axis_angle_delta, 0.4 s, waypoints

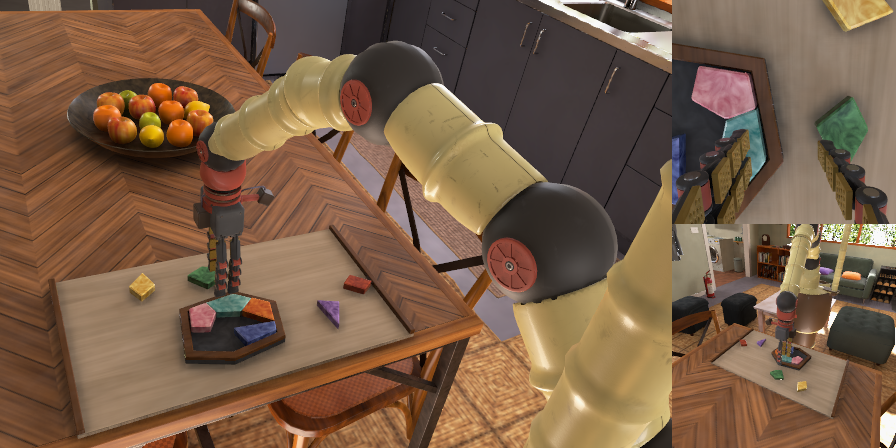R 700 287 78, 0 0 -100, 98 22 0, 60. Camera -160 404 842, 76 -29 -58, -27 -95 13

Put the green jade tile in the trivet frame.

position: 5.8 2.1 -0.6; rotation: 0.00 0.01 1.00 25.8; gripper: 6.1
